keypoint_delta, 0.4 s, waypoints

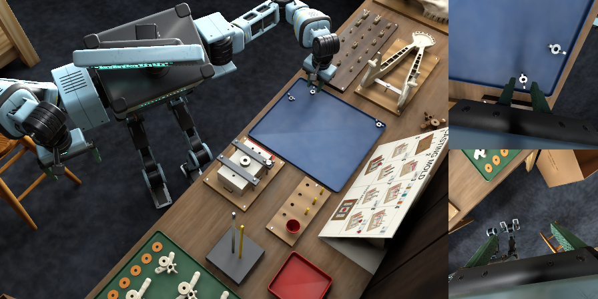R -412 922 510, 0 100 0, -89 0 -45, 110. L 325 1154 979, 0 100 0, -77 -1 64, 32. Base. Camera 1201, -1 85 52, 100 1 0

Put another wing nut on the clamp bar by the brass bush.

R500500500 L500528500501500501500500499 B500500500
